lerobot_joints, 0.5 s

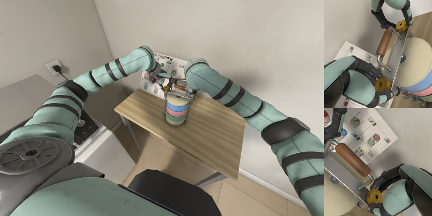R joints 74 18 -52 92 82 -132 125, 505 30 231, 1 0 -100, 99 -14 1, 20, tips 6 22 104, 21 52 104, 5 57 105. L joints 58 57 -41 103 96 -82 35, 518 172 229, 1 0 -100, -76 65 -1, 20, tips 19 -24 104, 19 -59 106, 4 -54 104. Torso joints 354. Base. Head 20 47. Camera 84 31 592, 61 23 -75, 34 -94 -1
{"right_j1.pos": 74.0, "right_j2.pos": 17.6, "right_j3.pos": -51.8, "right_j4.pos": 91.9, "right_j5.pos": 81.8, "right_j6.pos": -132.1, "right_j7.pos": 125.1, "right_grip.pos": 25, "right_thumb_x.pos": 6.0, "right_thumb_y.pos": 21.9, "right_thumb_z.pos": 103.7, "right_index_x.pos": 20.6, "right_index_y.pos": 51.9, "right_index_z.pos": 104.1, "right_middle_x.pos": 5.1, "right_middle_y.pos": 56.7, "right_middle_z.pos": 104.9, "left_j1.pos": 58.4, "left_j2.pos": 57.0, "left_j3.pos": -41.2, "left_j4.pos": 102.8, "left_j5.pos": 96.0, "left_j6.pos": -81.8, "left_j7.pos": 34.9, "left_grip.pos": 25, "left_thumb_x.pos": 18.7, "left_thumb_y.pos": -23.8, "left_thumb_z.pos": 103.9, "left_index_x.pos": 19.1, "left_index_y.pos": -58.8, "left_index_z.pos": 105.7, "left_middle_x.pos": 3.8, "left_middle_y.pos": -53.9, "left_middle_z.pos": 103.8, "t1.pos": 354.0, "forward.pos": 0.0, "left.pos": 0.0, "turn_left.pos": 0.0, "pan.pos": 20.0, "tilt.pos": 47.2}

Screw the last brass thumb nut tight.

{"right_j1.pos": 74.0, "right_j2.pos": 17.4, "right_j3.pos": -52.1, "right_j4.pos": 91.8, "right_j5.pos": 82.1, "right_j6.pos": -132.8, "right_j7.pos": 126.4, "right_grip.pos": 37, "right_thumb_x.pos": 7.7, "right_thumb_y.pos": 17.0, "right_thumb_z.pos": 103.7, "right_index_x.pos": 20.9, "right_index_y.pos": 58.6, "right_index_z.pos": 104.4, "right_middle_x.pos": 5.0, "right_middle_y.pos": 61.2, "right_middle_z.pos": 105.0, "left_j1.pos": 58.1, "left_j2.pos": 57.0, "left_j3.pos": -41.2, "left_j4.pos": 102.9, "left_j5.pos": 96.4, "left_j6.pos": -81.8, "left_j7.pos": 34.3, "left_grip.pos": 36, "left_thumb_x.pos": 17.3, "left_thumb_y.pos": -19.8, "left_thumb_z.pos": 104.2, "left_index_x.pos": 20.5, "left_index_y.pos": -63.2, "left_index_z.pos": 105.5, "left_middle_x.pos": 3.8, "left_middle_y.pos": -58.6, "left_middle_z.pos": 104.0, "t1.pos": 353.9, "forward.pos": 0.0, "left.pos": 0.0, "turn_left.pos": 0.0, "pan.pos": 19.9, "tilt.pos": 47.2}
